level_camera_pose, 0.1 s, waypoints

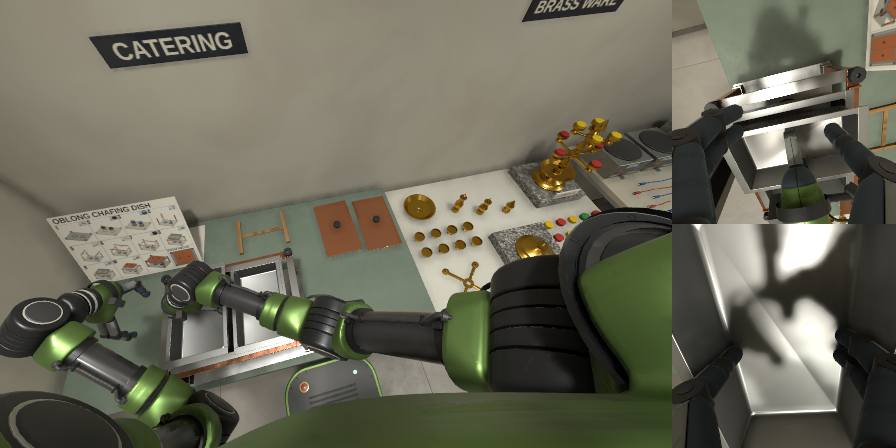R -403 815 196, -1 100 0, 97 1 25, 95, tips 0 -53 148, 12 60 147, -12 59 147. L -514 702 168, 0 100 2, 7 -2 100, 84, tips 0 51 145, 12 -50 147, -12 -50 147. Base. Camera 1026, 0 85 53, 100 0 0
R399704299499600500597501525095t500500500i500500500m500500500 L372675292500600502507498600084t500500500i500500500m500500500 B500500500

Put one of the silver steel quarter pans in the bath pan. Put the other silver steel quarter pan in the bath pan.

R399706299500600500597500524126t500462485i500530487m500530487 L372676292500600502507498600084 B500499500
